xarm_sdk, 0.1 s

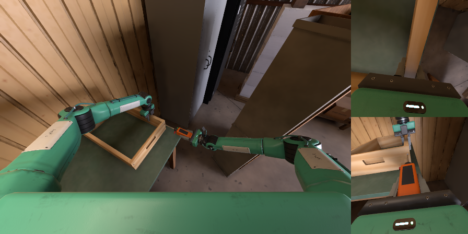R 574 -55 867, 48 84 -26, 87 -49 3, 42. L 716 200 861, 1 1 -100, 87 -49 1, 22. Base. Head 0 50. Camera 135 -1 1578, 64 0 -77, 0 -100 0
right.set_servo_cartesian([573.9, -55.5, 867.0, 174.5, -74.7, 66.2])
right.set_gripper_position(323)
left.set_servo_cartesian([715.7, 199.6, 861.3, 179.7, -0.6, 61.0])
left.set_gripper_position(169)
base.move(0.0, 0.0, 0.0)
head.move(-0.1, 50.0)

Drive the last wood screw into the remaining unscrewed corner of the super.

right.set_servo_cartesian([576.0, -48.8, 869.0, 180.4, -74.5, 59.9])
right.set_gripper_position(247)
left.set_servo_cartesian([711.2, 191.4, 861.2, 180.7, -0.2, 60.7])
left.set_gripper_position(0)
